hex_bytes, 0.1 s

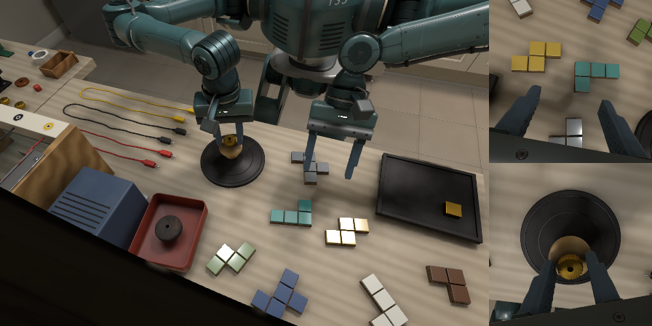R -59 471 394, 0 100 0, -100 0 -2, 35. L 139 454 298, -16 84 -52, -96 -1 28, 68. Base. Camera 555, -4 82 57, 100 5 0

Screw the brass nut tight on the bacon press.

7FE8058097FF8047F3ADF800800800800800800623800800800
